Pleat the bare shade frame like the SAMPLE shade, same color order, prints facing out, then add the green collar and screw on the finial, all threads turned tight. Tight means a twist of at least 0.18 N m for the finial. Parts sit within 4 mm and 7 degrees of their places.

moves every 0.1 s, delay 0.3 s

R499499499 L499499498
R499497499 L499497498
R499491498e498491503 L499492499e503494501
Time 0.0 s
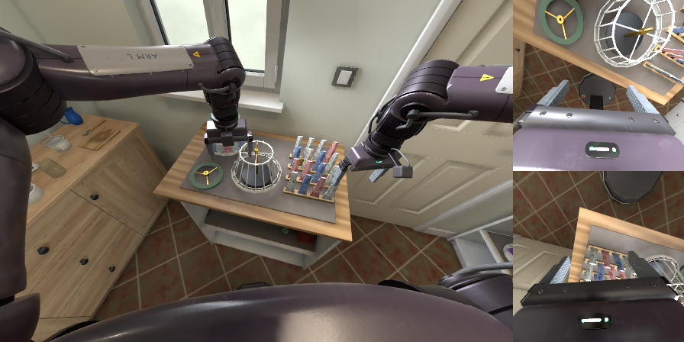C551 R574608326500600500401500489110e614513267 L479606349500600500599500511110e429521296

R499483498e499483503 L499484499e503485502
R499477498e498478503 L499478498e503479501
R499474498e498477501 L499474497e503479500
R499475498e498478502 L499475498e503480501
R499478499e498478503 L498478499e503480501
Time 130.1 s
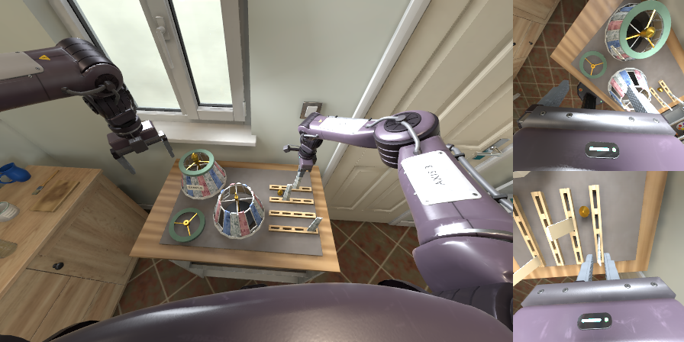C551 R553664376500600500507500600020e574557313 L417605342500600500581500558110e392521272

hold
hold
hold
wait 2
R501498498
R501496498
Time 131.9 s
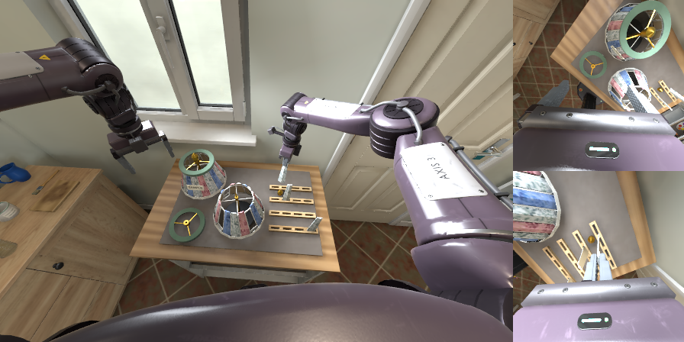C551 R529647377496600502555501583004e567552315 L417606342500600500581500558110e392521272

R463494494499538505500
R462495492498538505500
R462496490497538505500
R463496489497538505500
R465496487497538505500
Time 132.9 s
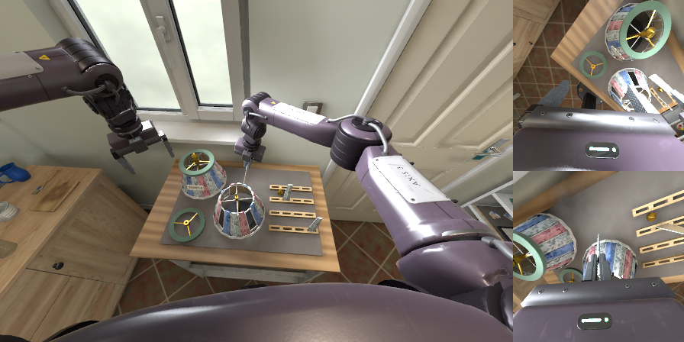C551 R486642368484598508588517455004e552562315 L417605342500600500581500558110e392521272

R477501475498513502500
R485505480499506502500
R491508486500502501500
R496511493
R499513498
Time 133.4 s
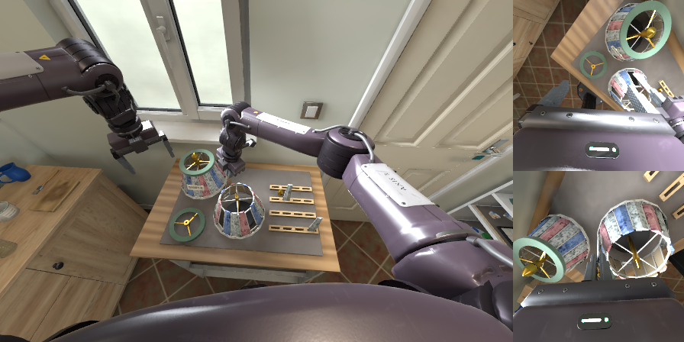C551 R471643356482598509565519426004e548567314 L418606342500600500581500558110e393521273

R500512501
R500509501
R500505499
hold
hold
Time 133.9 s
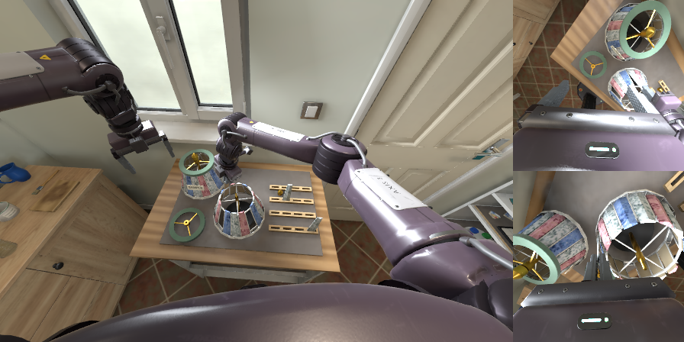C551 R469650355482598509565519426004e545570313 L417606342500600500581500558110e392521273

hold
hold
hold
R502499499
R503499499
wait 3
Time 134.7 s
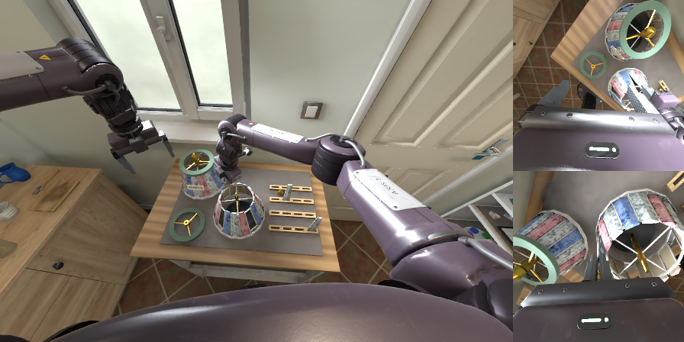C551 R469650355482598509565519426004e545571313 L417605342500600500581500558110e392521273

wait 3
R501501499
R501503499500501500500
R502504500
R502504501501500500500
R500504497504500499500
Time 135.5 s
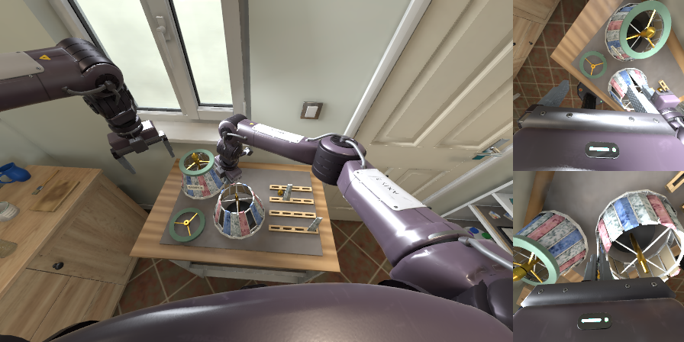C551 R469651355482598509565519426004e545571312 L417605342500600500581500558110e392521273

R497505492507501498500
R499505490508502500500
R502505490507501502500
R504503493
R503500497501500501500
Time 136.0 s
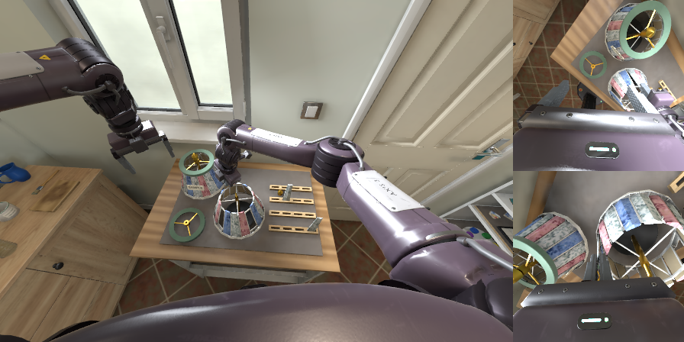C551 R468654354484597516564523427004e547573312 L417606342500600500581500558110e392521272

hold
hold
hold
R501499498
hold
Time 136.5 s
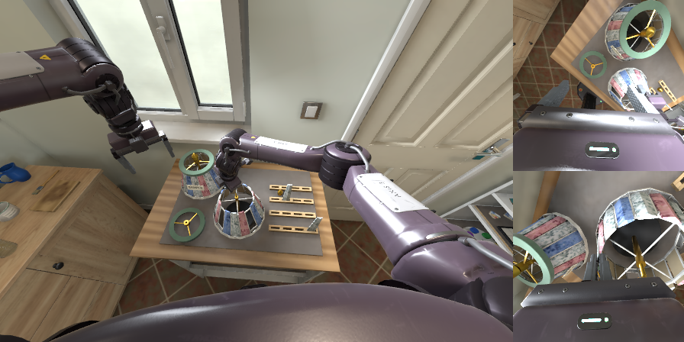C551 R468655352482596521563528427004e550575312 L417605342500600500581500558110e392521273

R502499498
hold
hold
hold
R501500498500500500516
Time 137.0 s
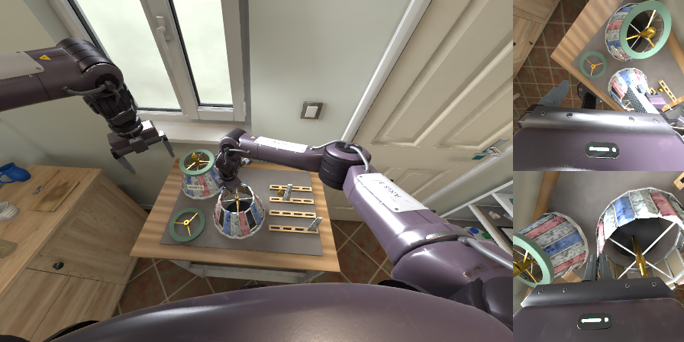C551 R468655352482596521563528427004e550575312 L417605342500600500581500558110e392521273

hold
R501499499
hold
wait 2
R502495498
R504488496
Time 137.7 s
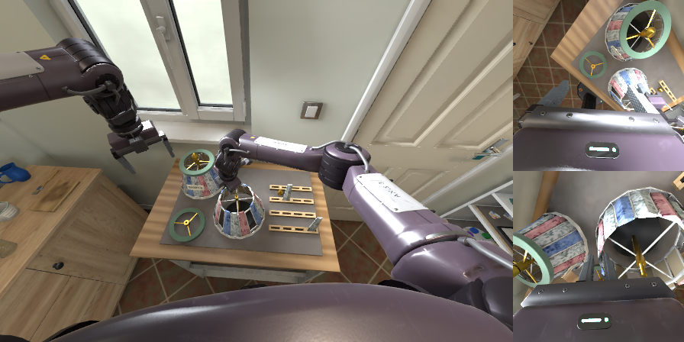C551 R468655352482596521563528427020e550575312 L417605342500600500581500558110e392521273

R511483496500501500500
R522482497499502500500e517489504
R537486501497507500500e527493502
R552492504494513500500e534494500
R560499506491519499500e533487500
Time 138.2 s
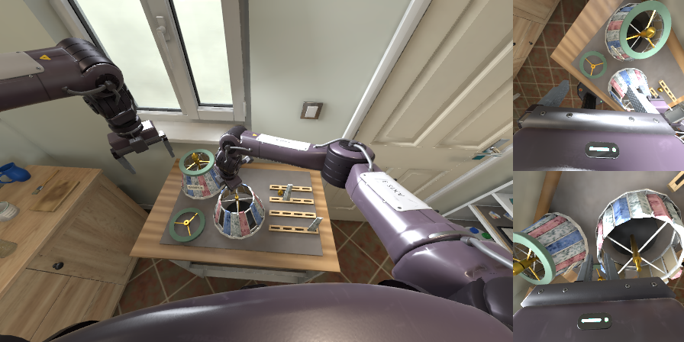C551 R472650351482596521562528427020e556572313 L418606342500600500581500558110e392521273

R563503507490523498500e528478501
R562506506490525497500e525481499
R561508506491525496500e522492496
R560511506492524496500e520494495
R558513505493522496500e516495496
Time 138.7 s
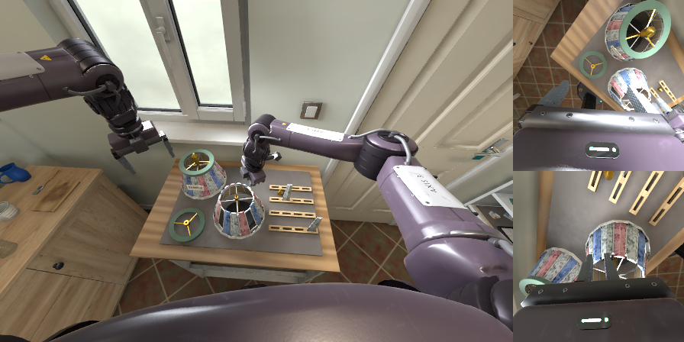C551 R501649354489599512535515408020e574564313 L417606342500600500581500558110e392521273

R551512505494517496500
R542512503496511497500
R530513501498506499500
R519515500
R510515500
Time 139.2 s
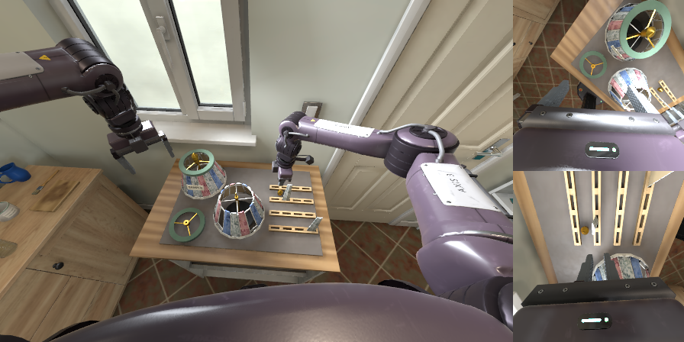C551 R531655358499600501497501400020e584563309 L417605342500600500581500558110e392521273

R503514499501500499500
R500511498
hold
hold
R501499499
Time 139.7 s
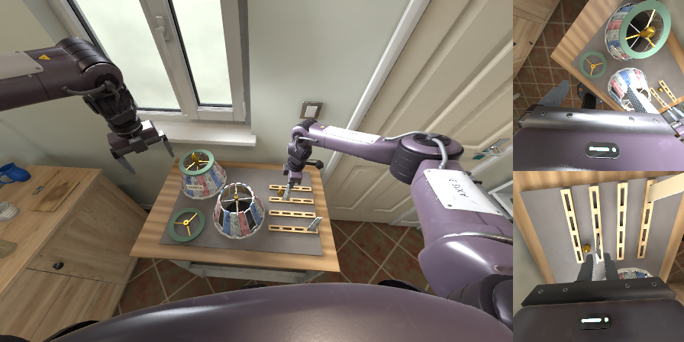C551 R538663358500600500493500400020e585566308 L417605342500600500581500558110e392521273

hold
R500499499500500500480
hold
hold
hold
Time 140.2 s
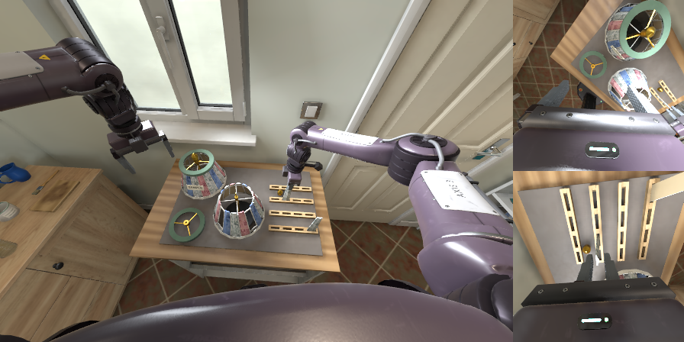C551 R538664359500600500493500400020e585567308 L417605342500600500581500558110e392521273

R501500498
hold
R501499498
hold
R501494499
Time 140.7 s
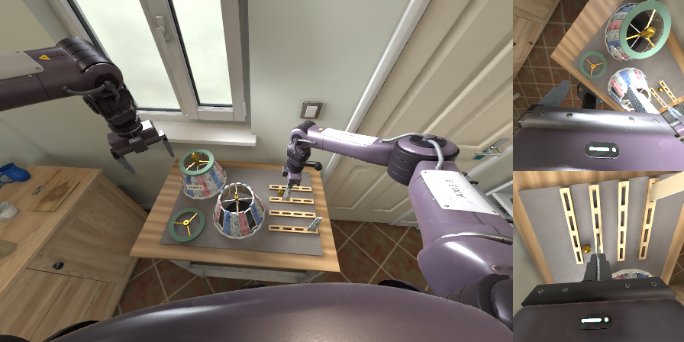C551 R538664359500600500493500400004e585567308 L417605342500600500581500558110e392521273

R500485499
R497477495
R491471489499498500500e499483503
R479471479497491500500e490472508
R465475467495481499500e478466512
R455481459493473499500e465464514 Le503502504
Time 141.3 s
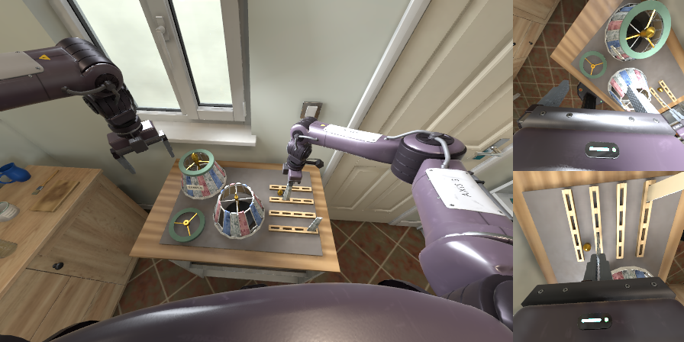C551 R537657357500600500494500400004e587562308 L417605342500600500581500558110e392521272

R451485457491468500500e457467512
R452488460490468500500e454479510
R454490464491471501500e454490507
R459492470493478502500e458490504
R468495477495486502500e465492501
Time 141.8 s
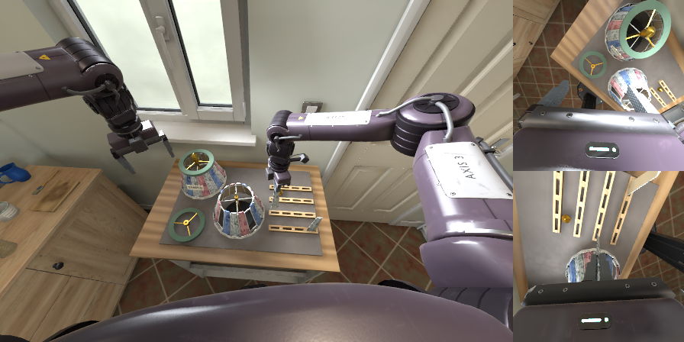C551 R516645339504599489538488408004e570544314 L417605342500600500581500558110e392521273

R476498484498493501500e474498500
R483503488499497501500e483506501
R490507492
R498512495
R503514497
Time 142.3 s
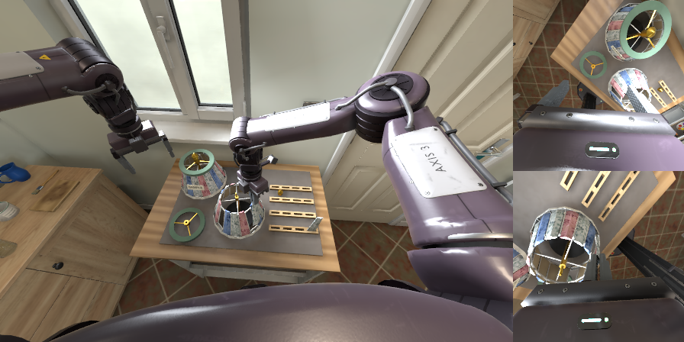C551 R497643326507598481564481425004e554542315 L417605342500600500581500558110e392521273

R504512498
R503507498
R501502498
hold
hold
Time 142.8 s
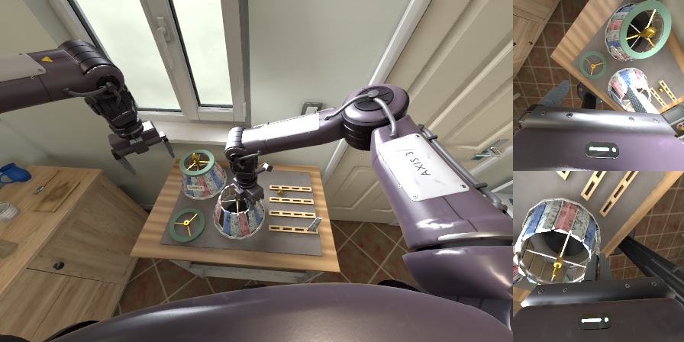C551 R495650324506598480564481426004e553547315 L417606342500600500581500558110e392522273

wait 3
R502500499
hold
hold
R501499499
hold
hold
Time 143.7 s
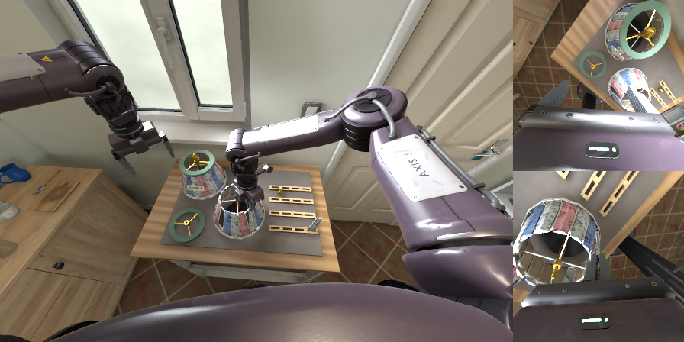C551 R495651324506598480564481426004e553547316 L417606342500600500581500558110e392522273

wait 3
R502502499500499499500
R502504499
R503505499
R504504500
R500504498501499497500
R494505496502499493500
R492506498500499492500
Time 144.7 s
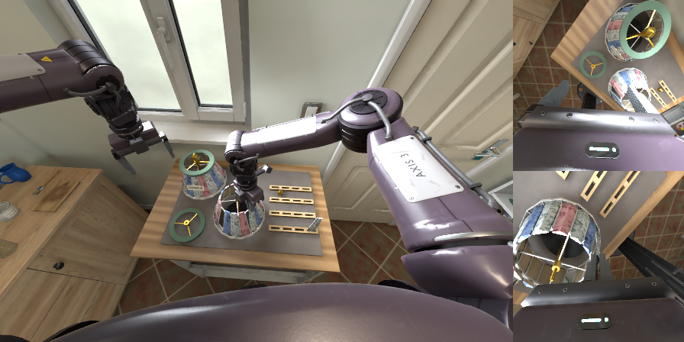C551 R496653324508598480565480426004e552548316 L417606342500600500581500558110e392522273

R492505501497499493500
R496503501
hold
hold
hold
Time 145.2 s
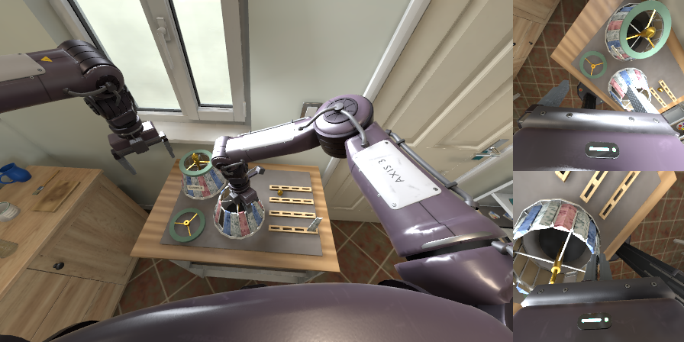C551 R492656324519596479563472428004e539551314 L417606342500600500581500558110e392522273

R502499498500500499516
hold
hold
R501500499
R502498499
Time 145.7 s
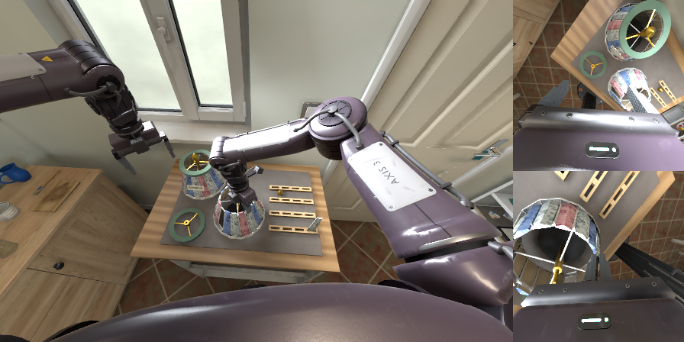C551 R492656324519596479563471428004e538551314 L417606342500600500581500558110e392522273

R501492500
R501486502
R511485501501501500500
R525488499502503500500
R543494497504509501500
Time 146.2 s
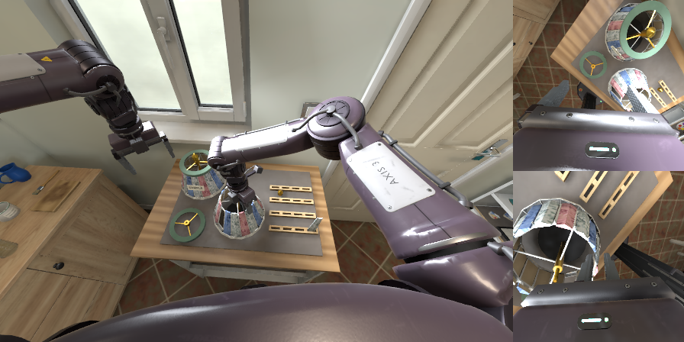C551 R492654325519596479563471428020e539549314 L418606342500600500581500558110e392522273

R557499495506515502500e562492502
R564503494509520502500
R564505493510524502500
R562506492509525503500
R562508493509525504500
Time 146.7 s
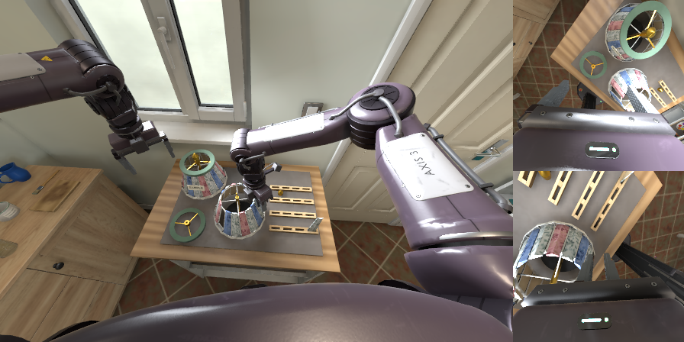C551 R513649324515598484550478416020e568543314 L418605342500600500581500558110e393521273

R560509494508524504500
R558510494506522504500e560514458
R551510494504516503500e546512461
R541510495503510502500e532511468
R528512497e519512478
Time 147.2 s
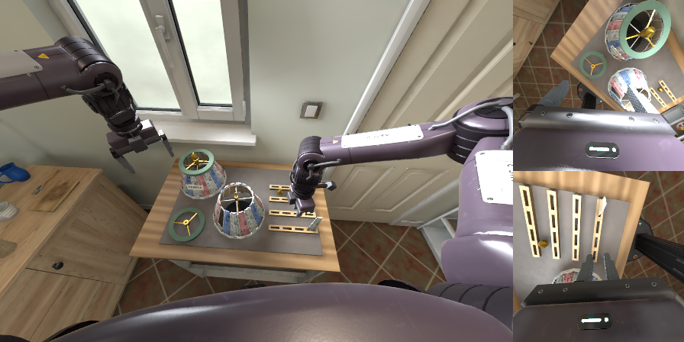C551 R546653321503600496507496400020e606547297 L417605342500600500581500558110e392521273

R518514498501502500500e509511488
R508515499
R501513499
R499508499
R500502499
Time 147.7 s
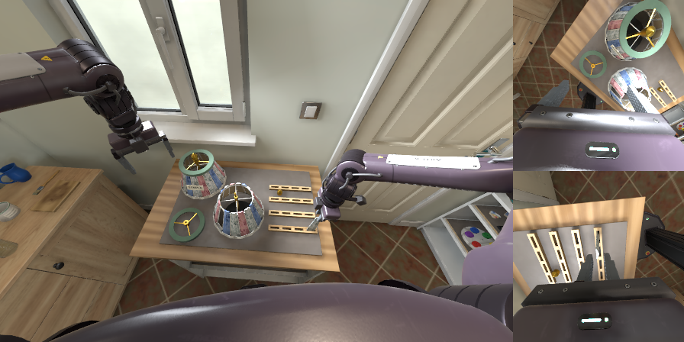C551 R563661320500600500492500400020e616554285 L417606342500600500581500558110e391522273

hold
hold
hold
hold
R499499499
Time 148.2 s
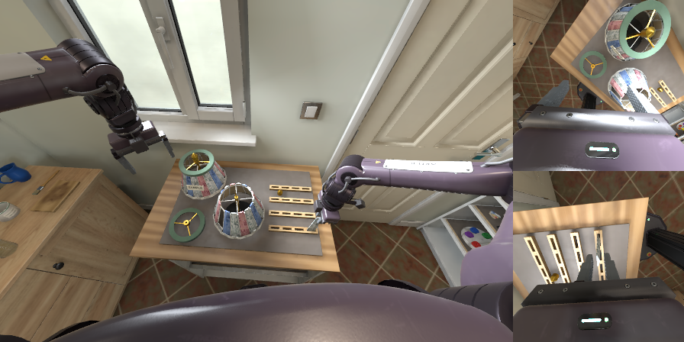C551 R563665320500600500493500400020e616555286 L417606342500600500581500558110e392522273

R498499499
hold
hold
hold
R500500499500500500480
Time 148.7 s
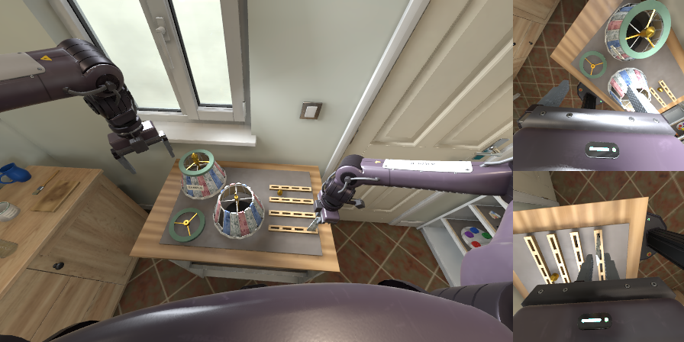C551 R563664320500600500493500400020e616555286 L417606342500600500581500558110e392522273

hold
hold
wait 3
R500498499
hold
R500494499
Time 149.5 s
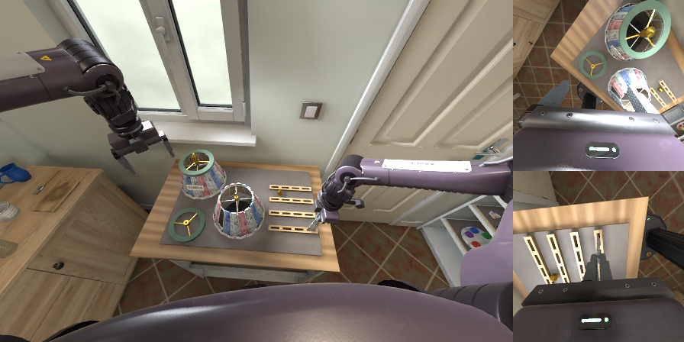C551 R563665320500600500493500400004e615555286 L417606342500600500581500558110e392522273

R500487499
R496479497
R490473494
R478473487500502500500
R461476481499505501500e485493518
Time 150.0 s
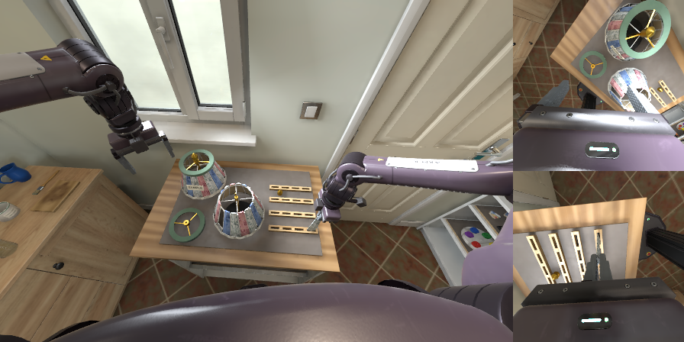C551 R562659319500600500493500400004e616553285 L417606342500600500581500558110e391522273

R449481478499509502500e475494529
R443485478498513503500e470498532
R440488480498516504500e465500533
R439490483498517504500e460502533
R439491486497518505500e456503530
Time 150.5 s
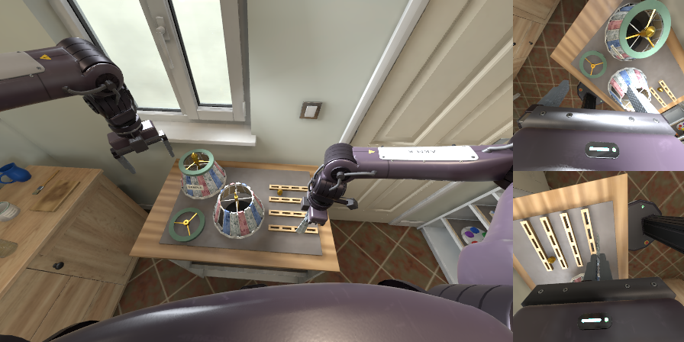C551 R540647310497600499480498402004e608550295 L417605342500600500581500558110e392521273

R438492490496518505500
R438493496497518504500
R438494501497518504500
R439495508496518504500e453508514
R441497515496517504500e454507510
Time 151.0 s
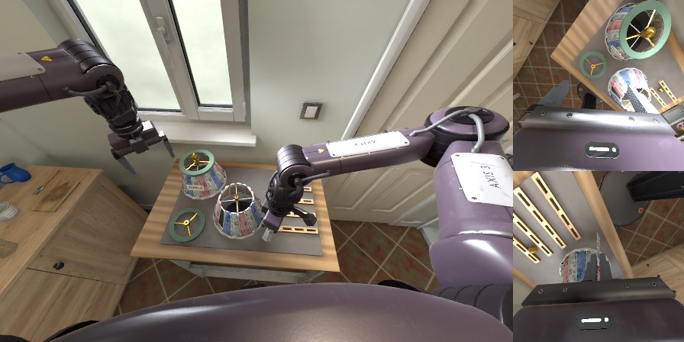C551 R506643305489599496449491414004e583552311 L417606342500600500581500558110e392522273

R447498521497514504500e457505507
R456500524498510503500
R468501525499506502500
R478502524500503501500
R486505519500502501500
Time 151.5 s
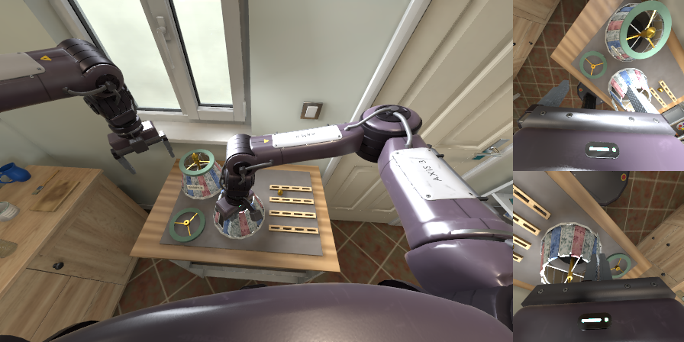C551 R475641314482598493428482433004e560555316 L417605342500600500581500558110e392521273

R492507514
R495510508
R498512501
R499512497
R500510497
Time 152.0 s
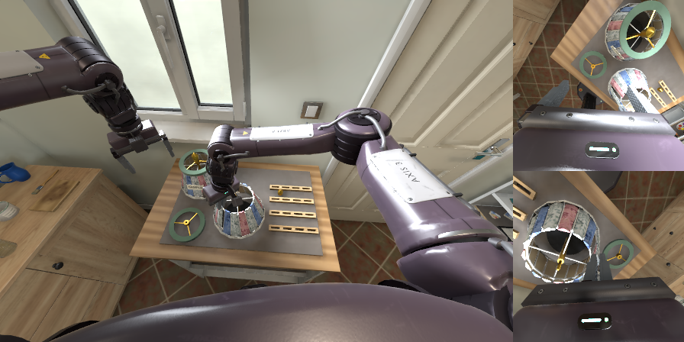C551 R467645323481598493426481436004e551557315 L418605342500600500581500558110e392521273

R500507498
hold
hold
hold
hold
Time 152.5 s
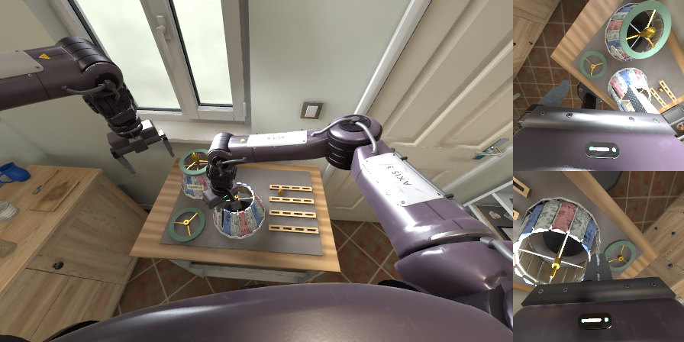C551 R466650323481598493426481436004e549560315 L417605342500600500581500558110e392521273

R502499499
R503499498
R503499498
hold
hold
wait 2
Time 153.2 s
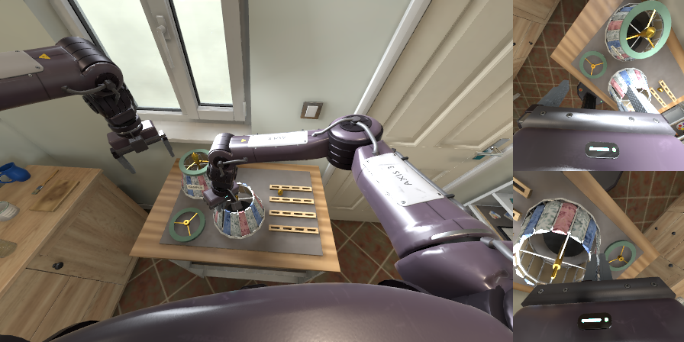C551 R466650323481598493426481436004e550560315 L417605342500600500581500558110e392521273

hold
R502502499
R502504499
R502505497
R502504497
R500504501497499499500e490499499
R498505507493499499500
R500505509492499501500
